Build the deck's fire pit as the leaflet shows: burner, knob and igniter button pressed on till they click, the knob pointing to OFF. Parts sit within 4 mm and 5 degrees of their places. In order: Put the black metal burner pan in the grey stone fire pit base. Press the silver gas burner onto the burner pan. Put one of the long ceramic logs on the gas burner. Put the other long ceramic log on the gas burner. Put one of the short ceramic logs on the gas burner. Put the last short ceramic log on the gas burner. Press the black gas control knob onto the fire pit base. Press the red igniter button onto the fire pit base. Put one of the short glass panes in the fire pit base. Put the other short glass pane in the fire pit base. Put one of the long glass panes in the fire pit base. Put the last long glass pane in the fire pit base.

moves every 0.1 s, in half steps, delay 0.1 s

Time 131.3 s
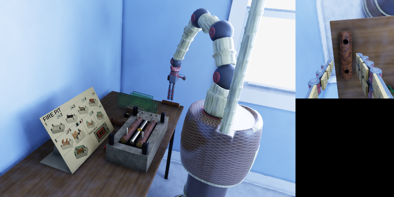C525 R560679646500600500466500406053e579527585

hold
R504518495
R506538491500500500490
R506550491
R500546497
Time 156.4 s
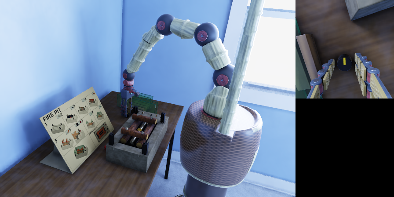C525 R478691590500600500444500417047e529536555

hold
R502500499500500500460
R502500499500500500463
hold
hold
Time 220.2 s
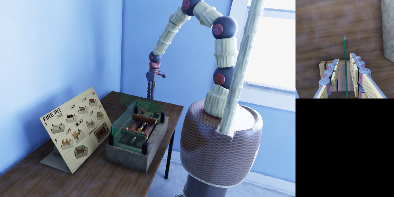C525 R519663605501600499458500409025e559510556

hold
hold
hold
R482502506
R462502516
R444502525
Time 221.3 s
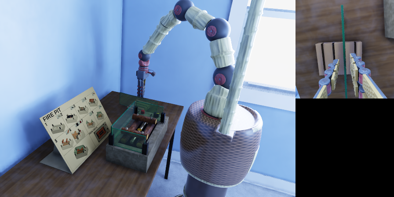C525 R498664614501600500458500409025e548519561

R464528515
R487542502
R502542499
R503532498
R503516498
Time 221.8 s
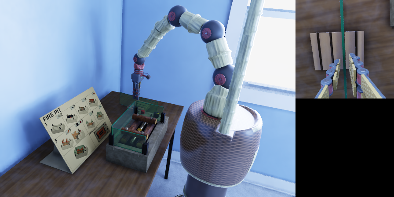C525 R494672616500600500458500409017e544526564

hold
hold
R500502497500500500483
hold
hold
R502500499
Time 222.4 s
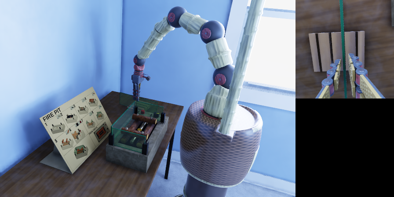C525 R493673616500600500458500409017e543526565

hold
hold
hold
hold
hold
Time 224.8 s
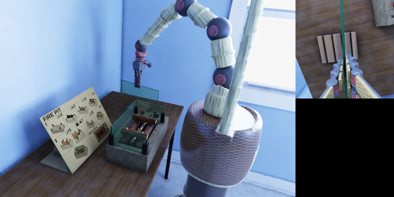C525 R495643612499600501446500416004e553507553

R518406434499536498500
R521416422497536500500
R524430412497536500500
R526442402497538500500
R527454397499538498500
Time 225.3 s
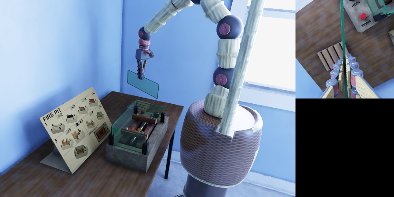C525 R500623592500600501422500437004e566492535

R529464393499538498500
R531474391497536500500
R531482389497536500500
R531490389497538500500
R533494387497538500500
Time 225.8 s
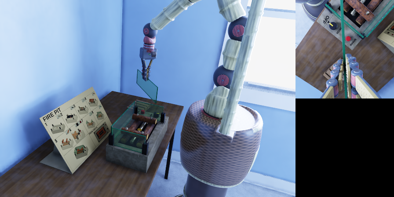C525 R508616565500600501406500466004e579484518

R533496387497538500500
R531498389497538500500
R531498389497536500500
R531500389497536500500
R534498389497538500500
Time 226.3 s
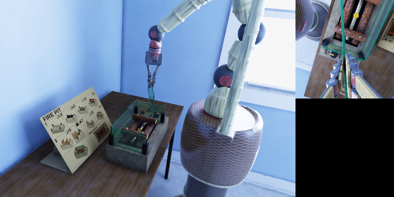C525 R515615537500600502400500499004e593481507

R534500389496538501500
R534498389496534501500
R532502390496532501500
R530518400497524500500
R525540413496516498500
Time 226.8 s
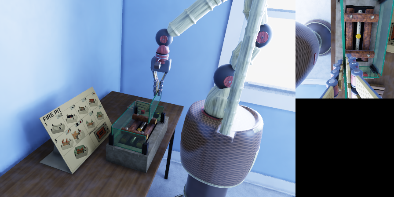C525 R523616509500600502404499527004e604481503

R516560445496508498500
R507570477
R503566498
R502552503
R504528502
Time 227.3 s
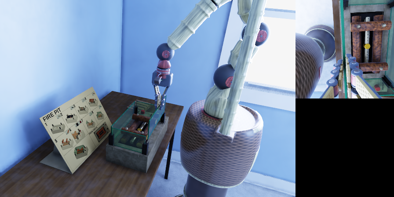C525 R525632502501600500405501531004e593483503

R504510499
hold
hold
hold
hold
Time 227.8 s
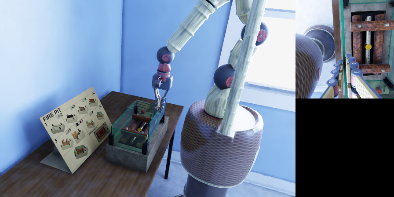C525 R525633502501600500405500531004e592484503

R502500503
R504500505
hold
hold
hold
R502498499503500500500
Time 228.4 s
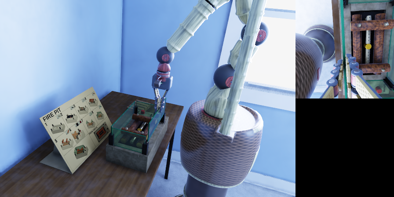C525 R525633503501600500405501531004e592484503

R500500497507500500500
R500504497
R502510499
R504512502
R504510502
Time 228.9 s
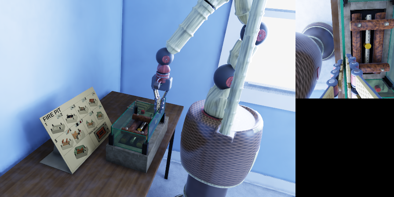C525 R525634502501600504405500531004e590484502

R503506498
R501504494
R502504496498500501500
R502508499494500502500
R502512503492500503500
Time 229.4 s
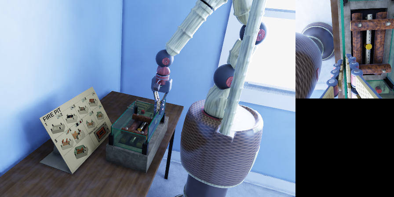C525 R525636502501600504405500531004e588485502

R501512502494500502500
R502508499
hold
R502500499
hold
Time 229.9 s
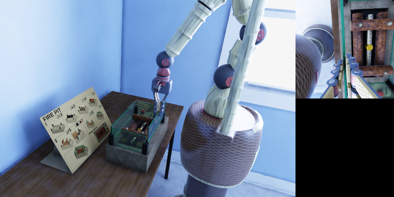C525 R525638502500600501405500531004e587485502

R502502499
R502516499
R501532502
R500542500
R500544500
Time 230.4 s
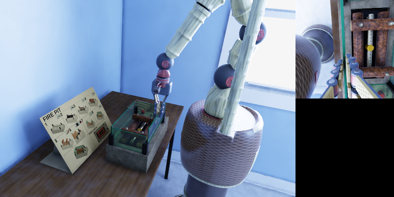C525 R525643502500600500405500531004e582487503

R502536499
R503526500
R503516500
R503512500498500501500
hold
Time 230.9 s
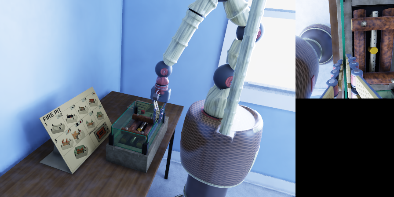C525 R525650502500600501405500531004e576490502

hold
R504508499498500501512
hold
R504508499
hold
hold
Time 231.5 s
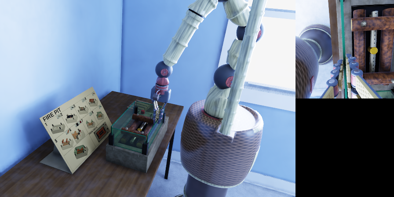C525 R525650502500600501405499531006e576490502

hold
hold
hold
hold
hold
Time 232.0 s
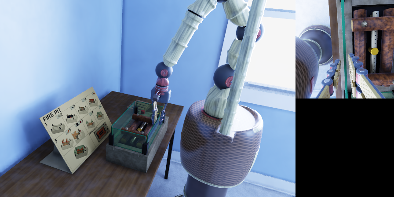C525 R525651502500600500405500531018e576490503

hold
R503476500
R503446500500500500506
R503414500
R504398502500500500530
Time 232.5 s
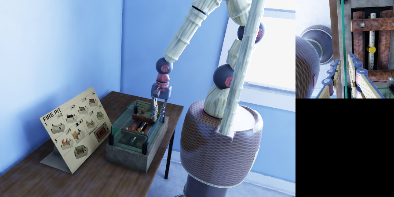C525 R525641502499600500405499531018e585486503

R503390500
R503394500499500498540
R503414500500500497539
R501440502
R501470502
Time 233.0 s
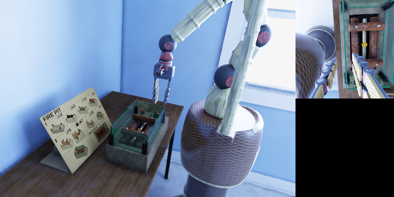C525 R525617502499600500405499531044e605480503

hold
hold
hold
hold
hold
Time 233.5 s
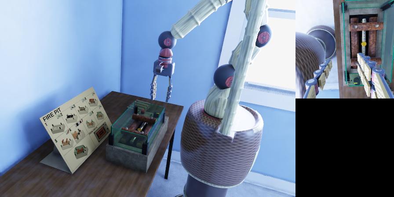C525 R525616502500600500405500531060e606480503

hold
R503500500
hold
hold
hold
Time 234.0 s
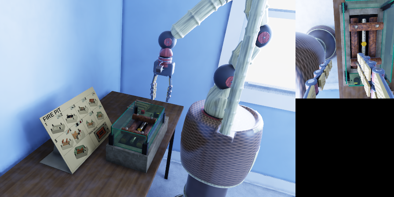C525 R525616502500600500405500531060e606480503

done
